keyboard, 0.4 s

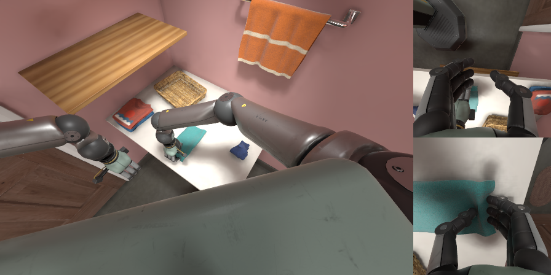R -170 777 321, 3 100 4, -53 5 -85, 18, tips 0 -19 144, 23 17 146, 0 16 146, -23 16 146. L -337 631 190, 0 100 1, -84 0 55, 30, tips 0 24 145, 23 -23 146, 0 -23 147, -23 -23 147. Base. Camera 798, 0 88 48, 100 0 0

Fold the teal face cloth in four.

R> d2 f1 w3 x18 thumb 0 4 0 index 0 -5 -1 middle 0 -4 0 ring 0 -5 0
